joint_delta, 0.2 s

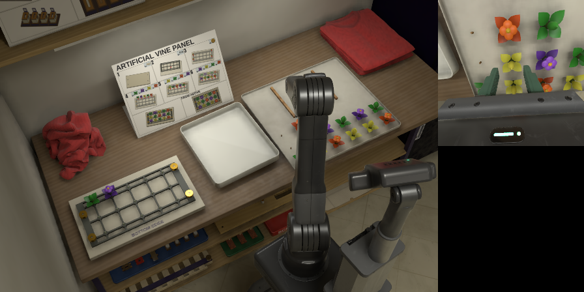R joints 33 32 91 0 57 -26, 414 -305 81, 0 0 -100, -11 -99 0, 44. Torso joints 411. Base. Camera -438 561 1520, 53 -30 -79, -55 -84 -5

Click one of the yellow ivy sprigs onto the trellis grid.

R501512507500481499500 B500500500
